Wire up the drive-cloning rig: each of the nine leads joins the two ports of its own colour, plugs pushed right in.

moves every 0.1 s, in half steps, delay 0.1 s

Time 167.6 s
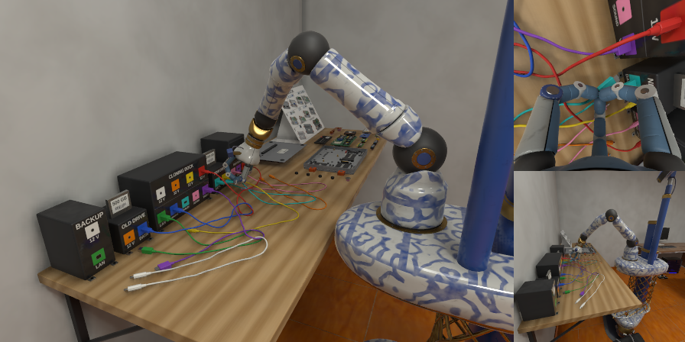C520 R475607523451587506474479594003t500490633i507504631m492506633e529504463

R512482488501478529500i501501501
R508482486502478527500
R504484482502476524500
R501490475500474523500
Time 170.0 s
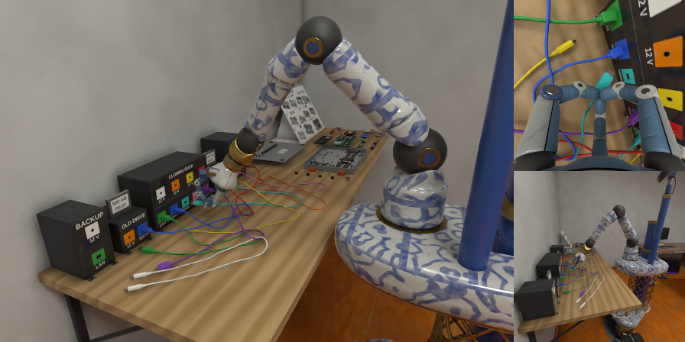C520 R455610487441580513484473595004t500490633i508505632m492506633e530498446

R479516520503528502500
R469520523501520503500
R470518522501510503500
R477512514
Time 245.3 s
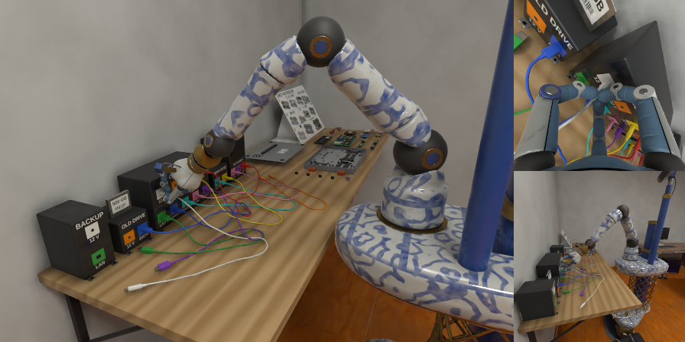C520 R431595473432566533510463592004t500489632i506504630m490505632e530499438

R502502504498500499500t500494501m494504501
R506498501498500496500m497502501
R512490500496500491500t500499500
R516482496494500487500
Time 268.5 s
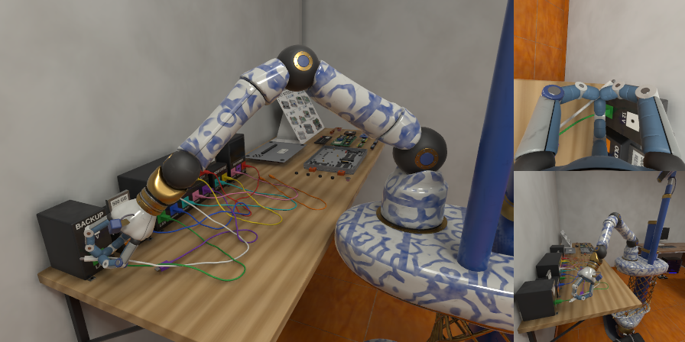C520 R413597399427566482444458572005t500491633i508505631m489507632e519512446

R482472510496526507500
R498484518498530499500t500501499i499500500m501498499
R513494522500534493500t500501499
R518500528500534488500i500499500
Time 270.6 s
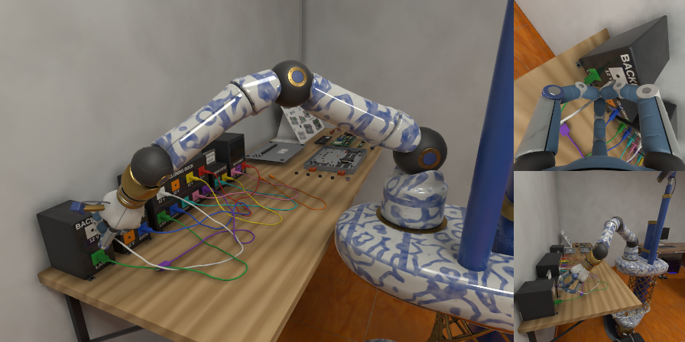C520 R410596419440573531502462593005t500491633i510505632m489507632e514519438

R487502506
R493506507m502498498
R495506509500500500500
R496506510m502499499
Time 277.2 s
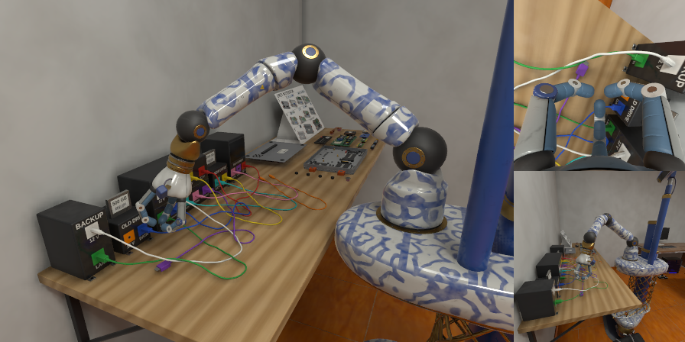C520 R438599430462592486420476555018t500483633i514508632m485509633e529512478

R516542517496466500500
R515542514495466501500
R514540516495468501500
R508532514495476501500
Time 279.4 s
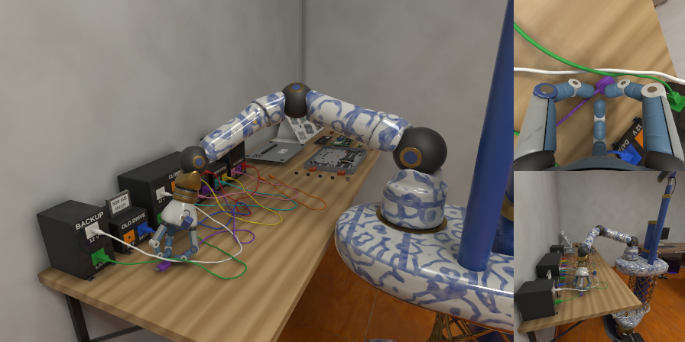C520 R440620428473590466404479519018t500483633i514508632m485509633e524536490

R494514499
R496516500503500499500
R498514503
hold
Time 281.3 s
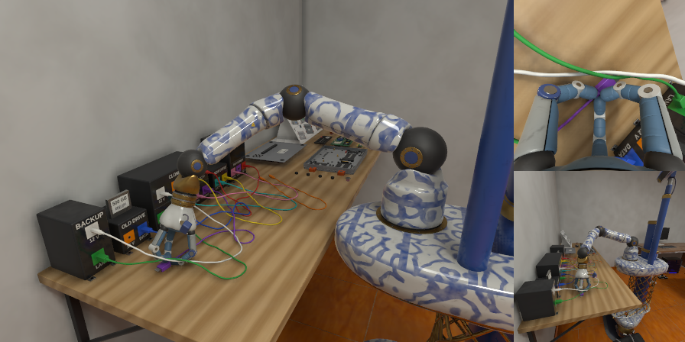C520 R439623428473591467404479519005t500488632i509505629m492505631e523537489

R502486504i500500502m502498499e498480487
R503484507e500478488
R504486509i500500501e502480492
R504488512t500501500
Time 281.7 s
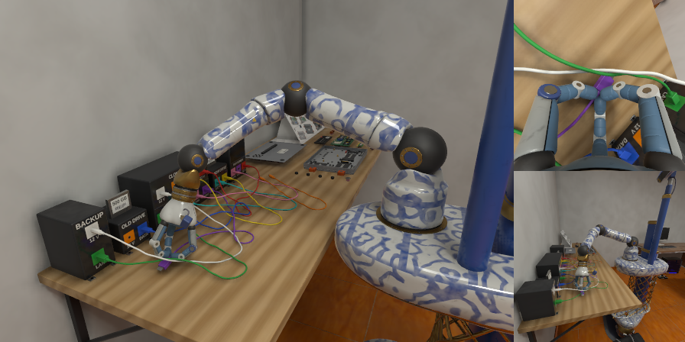C520 R440619429473591467404479519005t500488632i509505630m492506631e524534489

R504490512498500499500m501498499
R505494510
R505496508m502498499
hold
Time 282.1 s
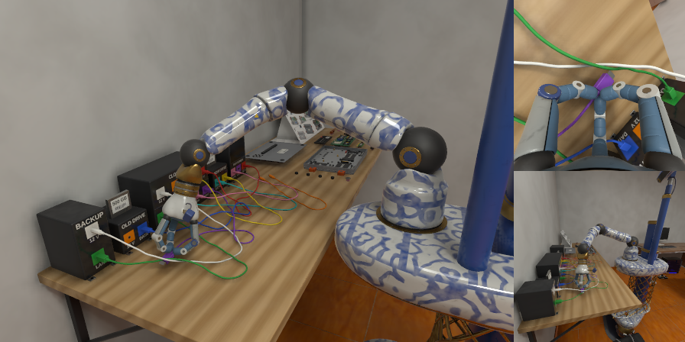C520 R441617430474591467404479519005t500488632i509505630m492505632e525533491

hold
hold
hold
hold
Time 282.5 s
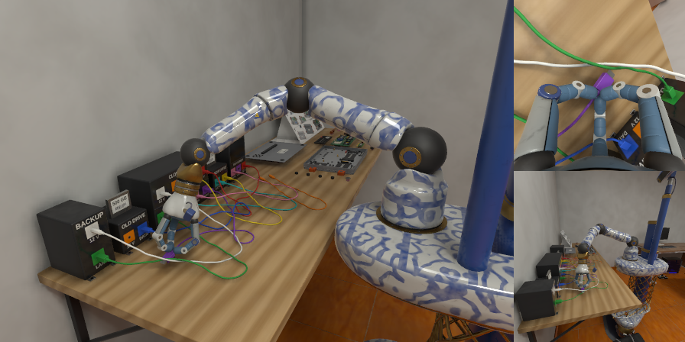C520 R442616430474591467404479519004t500488632i509505630m493505632e526532491

R496490510493508503500t500503498i498499499m503497497
R498476515485516505500m504497497
R498466518480522506500t500504498
R497462520477524507500
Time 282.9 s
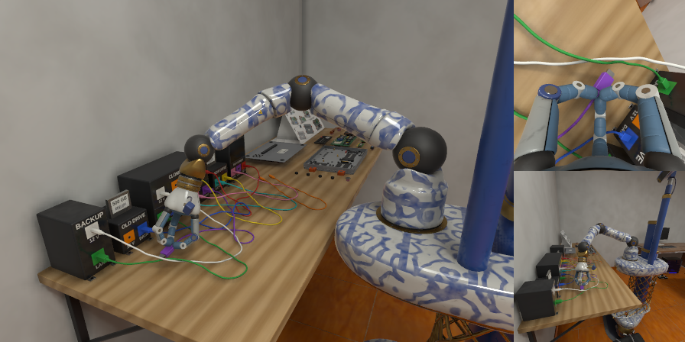C520 R441612432468587463407478528003t500488632i508504630m493506632e528531493

R497458517475522510500m504496497
R496450514476522513500i498499499m504495496
R499442506477520514500t500504498m505494496
R500434500481516516500t500502499i500500501m502496498
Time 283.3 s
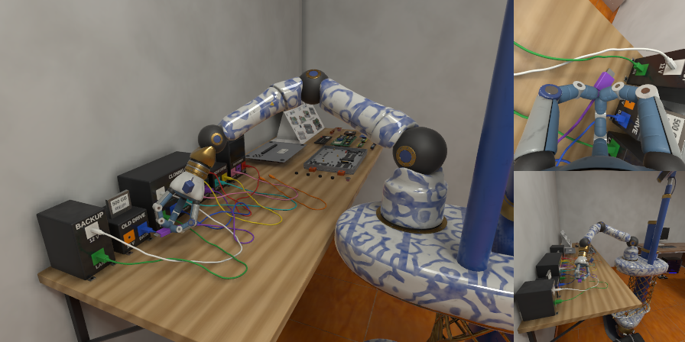C520 R440601435454577455415478548003t500489632i507504630m493506632e537528500

R499426495480514521500t500503499m503496498e532446494
R500420493479514522500m502497498e533440488
R503418495482514522500m503496498
R505416499483514520500i499500500
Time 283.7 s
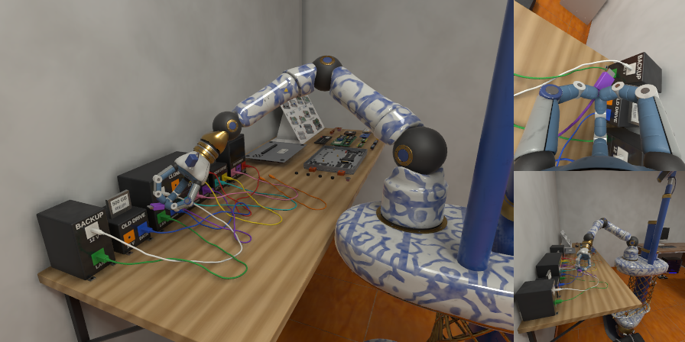C520 R440584433438562452426473561003t500489633i508504630m493506632e546520502

R507416504484516518500
R506418509488518516500m502496498
R509420512493518512500i500500501m502497498
R510422518495518509500t500502499m501497498
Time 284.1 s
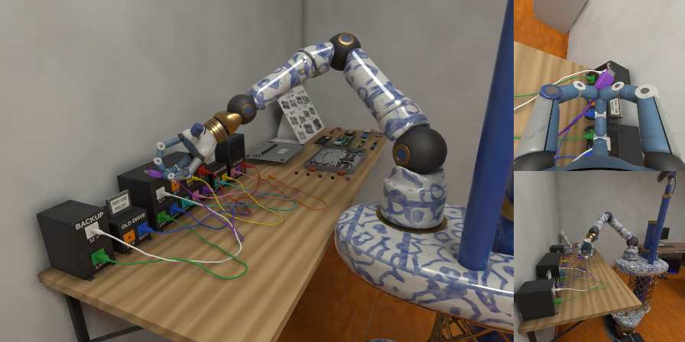C520 R441564433425548456438471573003t500489633i507504631m493506633e556506498

R512430519496518507500i501501501
R508438517497516505500m501497499
R506456513498512503500t500501499m501498499
R503474511498506503500
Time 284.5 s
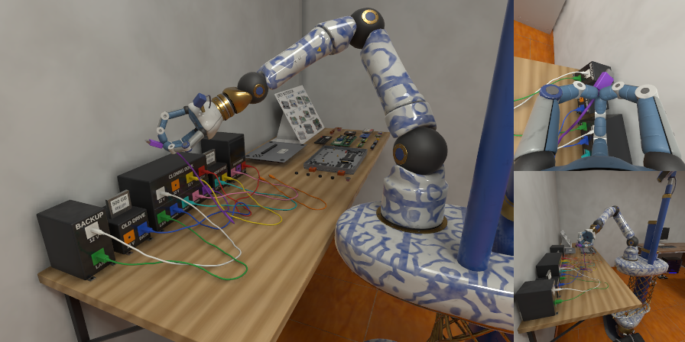C520 R444549436417544465450470581003t500489633i508504631m493506633e566492487

R500490507
Ri501501501
hold
R500502504500502500500
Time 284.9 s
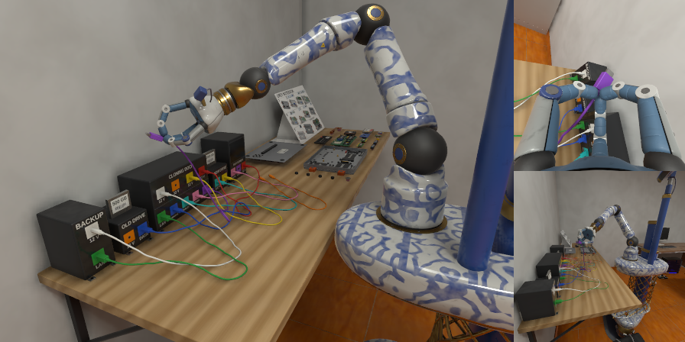C520 R444547437416542466452470582004t500489633i508505631m493506633e568490485

hold
hold
hold
hold
hold
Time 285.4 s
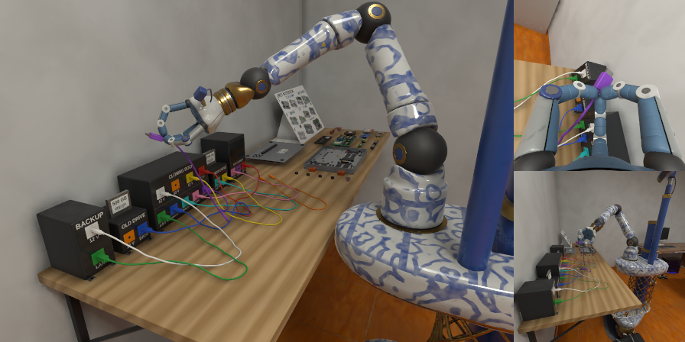C520 R444547437416542467453470583004t500489633i509505632m493506633e569489484

hold
R505504515500504493500t500501500
R512506526502510485500
R519510538504516479500
R524514545503522476500
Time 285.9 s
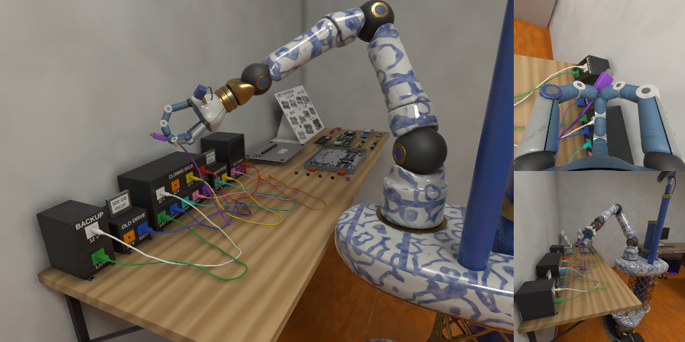C520 R446547441417549472455472585004t500489633i509505632m493506633e570488483

R528518554503526476500
R528518557502528478500
R530518558502528478500
R530518558503530480500
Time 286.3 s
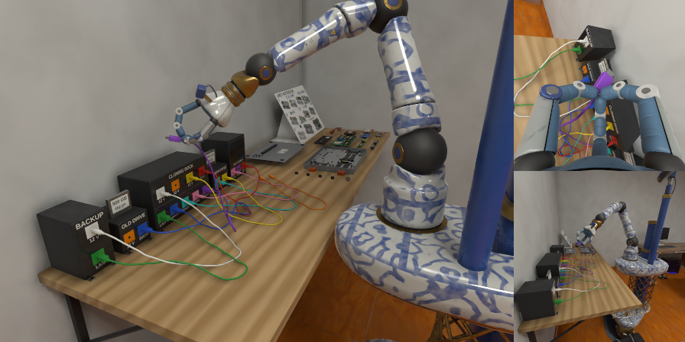C520 R452551452423563489468478592004t500489633i509505632m493506633e575484476

R532518559502532485500e512474435
R532520559503534488500e509478435
R533524565503534488500e504478428
R532526566502534489500e498480426
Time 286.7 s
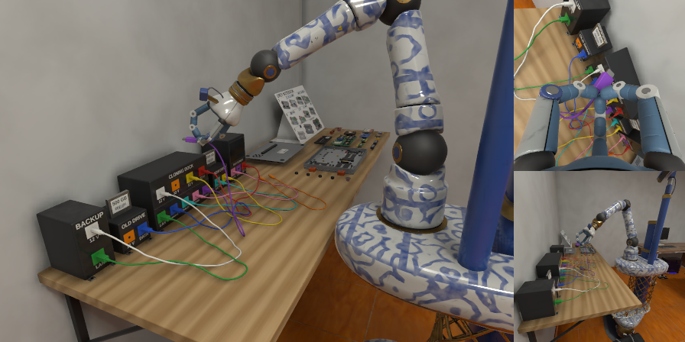C520 R460556466430571508489478597004t500489633i509505632m493506633e578480467

R532528566502534492500e494484433
R533528569502536492500
R533530572501536494500
R532534574502536497500
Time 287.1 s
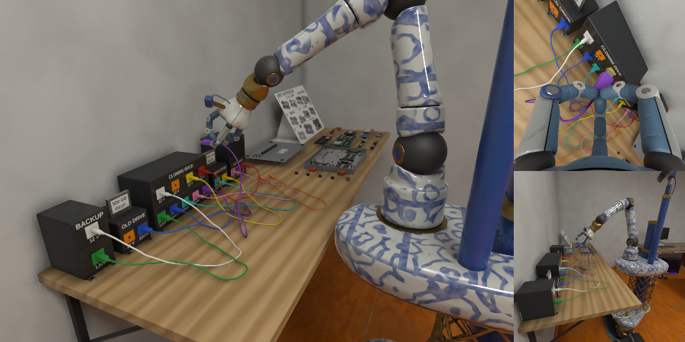C520 R467562481439575526514477596004t500489633i509505632m493506633e577478458

R532538574502536497500
R532538574504536498500
R534538575504534500500
R532538574505534503500
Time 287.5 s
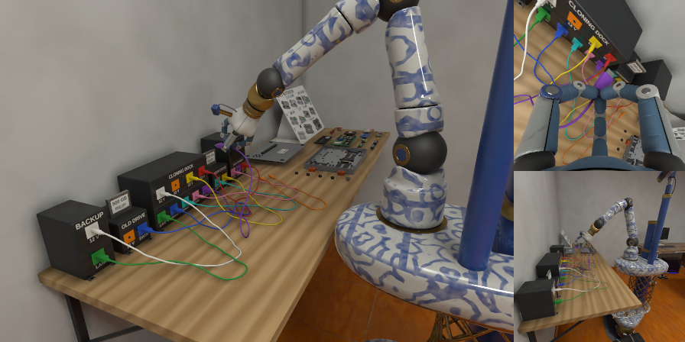C520 R475569497450575543539475589004t500489633i509505632m493506633e574478459

R531540575507534504500
R530540574509534505500
R530542577509534508500
R532544583511530509500
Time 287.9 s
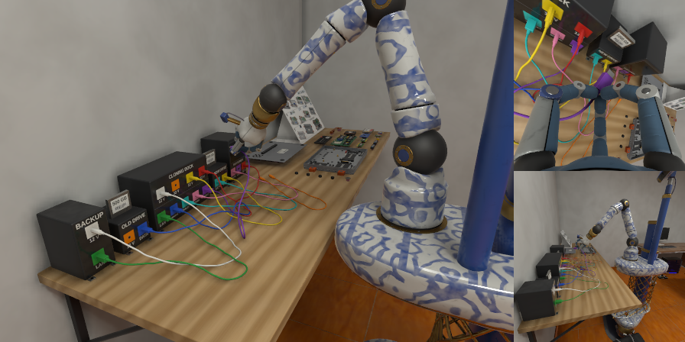C520 R483577514460570559561473574004t500489633i509505632m493506633e569481464

R529546590512524507500
R525546593510518506500
R522544591506512506500
R520540590503506502500e500528549
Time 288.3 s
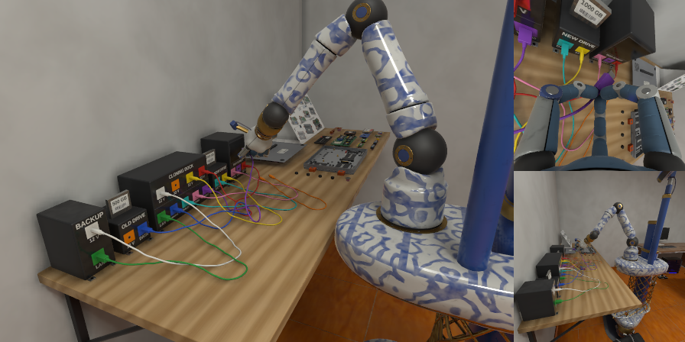C520 R489586534467563570574471561004t500489634i509505632m493506633e563487476

R517538588
R514538584502500501500
R514536581
R516536582502500501500
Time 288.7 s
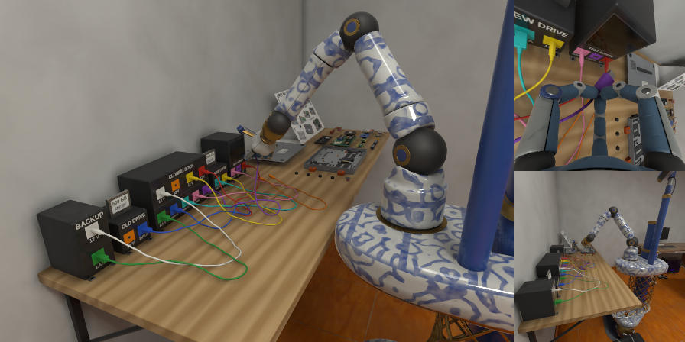C520 R493593552467562572575471559004t500489634i509505632m493506633e563494488

R516536582
R514536577502496501500
R509532555497484498500
R503528530491474495500
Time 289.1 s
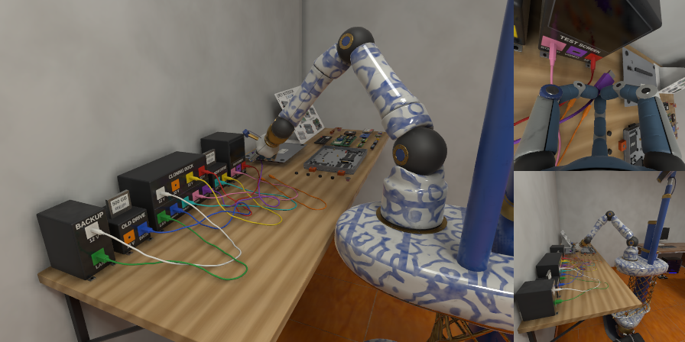C520 R496601569465561571574471561004t500489633i509505632m493506633e564502498

R499522509491468495500
R498520499493466496500
R496518495495464497500
R494518491497464498500
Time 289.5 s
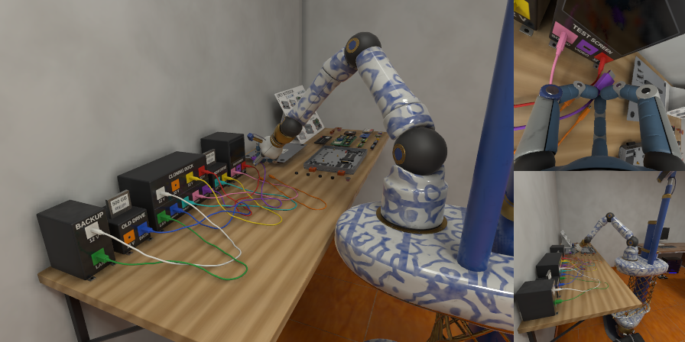C520 R496605570452566558556472578004t500489634i509505632m493506633e571506504

R496518491497464501500
R495520492501464503500
R493520493501464505500
R487520494502466508500
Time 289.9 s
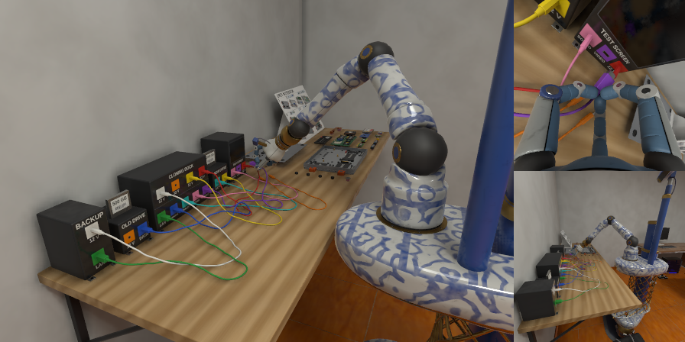C520 R494608566439566543533472590004t500489634i509505632m493506633e583512511

R476524504504472509500
R468526513505478508500
R470524515
R478516513
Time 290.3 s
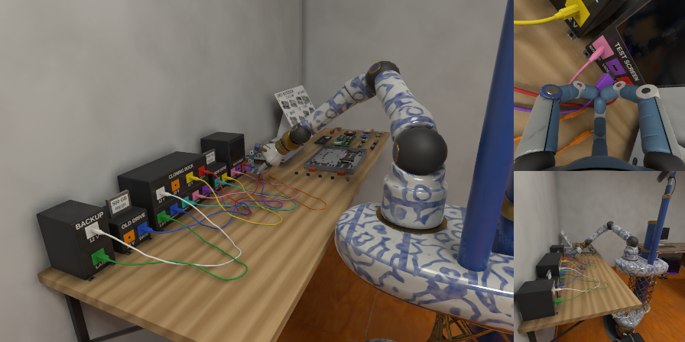C520 R489613567428562532517471594004t500489634i509505632m493506633e592526518

R487508506499500502500
R495506504
hold
hold
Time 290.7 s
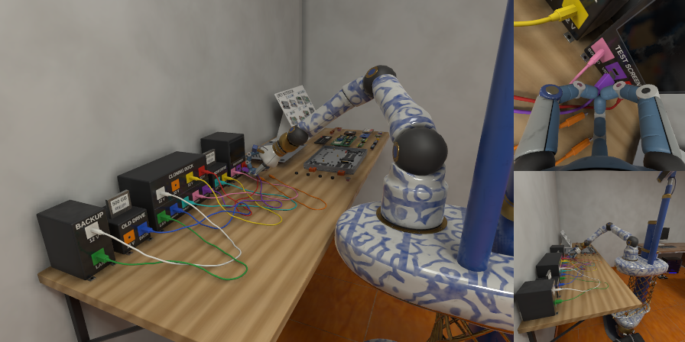C520 R486614567428562531517471594005t500489634i509505632m492505633e590529520

hold
R495502509
R490502513
R490504513
R491506511
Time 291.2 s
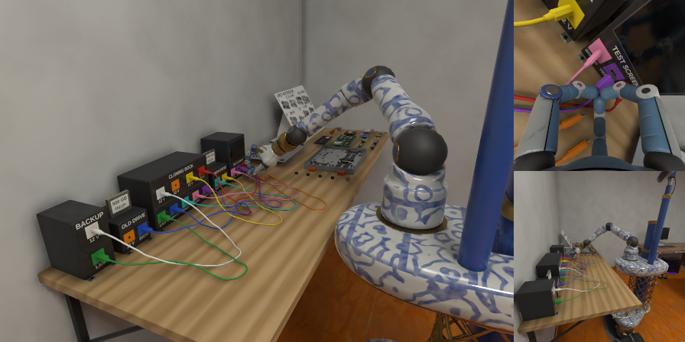C520 R485614569428562531517471594005t500489634i509505632m492505633e590529520

R492508509
R494510510
R495510509
R495508509
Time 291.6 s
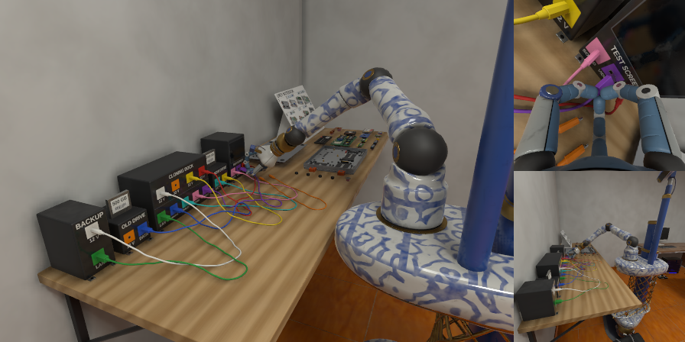C520 R484615570428562531517472594005t500489634i509505632m492505634e588531520

R493502507
R494498506
R494496506
R492496505
